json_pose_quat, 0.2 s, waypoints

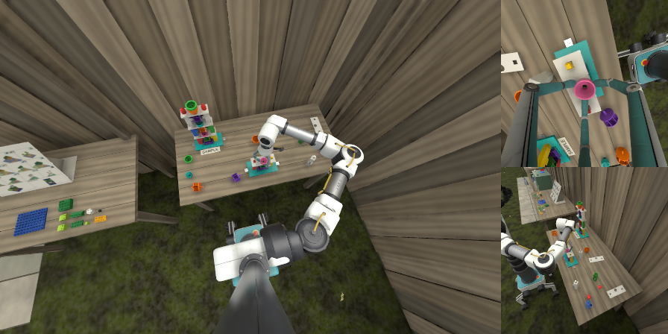R 488 -190 137, -1 0 -100, -64 77 0, 39, tips 0 -25 199, 22 14 199, -22 13 199. Base. Camera 113 -21 1081, 35 -8 -93, -23 -97 0
{"arm": {"position": [0.488, -0.190, 0.137], "rotation": [0.003, 0.340, -0.940, 0.000], "gripper": 0.039, "thumb": [0.000, -0.025, 0.199], "index": [0.022, 0.014, 0.199], "middle": [-0.022, 0.013, 0.199]}, "base": [0.000, 0.000, 0.000]}

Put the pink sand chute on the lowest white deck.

{"arm": {"position": [0.488, -0.190, 0.133], "gripper": 0.024, "thumb": [0.000, -0.012, 0.196], "index": [-0.001, 0.003, 0.191], "middle": [0.000, 0.003, 0.192]}}
